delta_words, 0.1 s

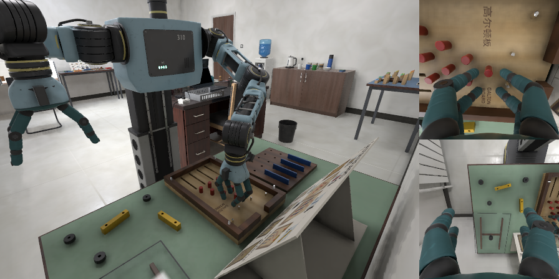R -317 177 383, 0 100 0, 74 0 67, 112, tips 19 -66 131, 19 66 131, -19 66 131, -19 -66 131. L 64 435 522, -2 100 4, 69 4 -72, 33, tips 19 25 131, 19 -25 131, -19 -20 130, -19 20 130. Base. Camera 1256, -1 41 91, 100 2 0

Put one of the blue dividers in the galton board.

R right 0 tipaway 0i500500500r500500500 L right 11 up 27 away 8 ccw 9 close 2t500499500i500501500m500497501r500503500 B500500500
